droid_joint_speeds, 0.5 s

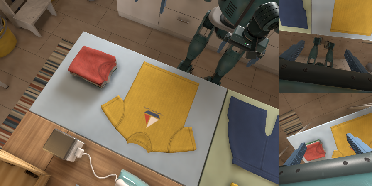R joints 152 44 -132 71 -54 109 -163, 443 -368 354, 0 0 -100, 0 100 0, 110. L joints 140 3 -122 58 -35 98 -136, 479 32 334, 0 0 -100, 0 -100 0, 110. Torso joints 338. Base. Camera 1028 -82 978, -33 -17 -93, -51 86 2

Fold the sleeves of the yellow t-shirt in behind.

[0.00, 0.00, 0.00, 0.01, 0.00, 0.00, 0.01, 0.00, 0.01, 0.01, 0.00, 0.01, 0.00, 0.00, 0.00, 0.00, 0.000, 0.161, -0.150, -0.122]
